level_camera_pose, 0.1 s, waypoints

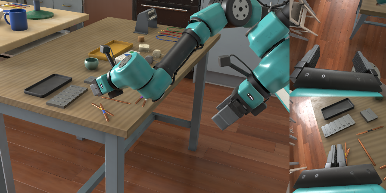R -137 487 1025, -64 57 52, 63 1 78, 4. L 205 416 749, -65 76 4, 30 22 93, 94. Camera 1370, 2 44 90, 100 -4 0
R466622506436557552563501578004 L551604437435576504530522593094

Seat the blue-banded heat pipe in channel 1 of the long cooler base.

R473619516436557552563501577022 L541607445438577515541515590056
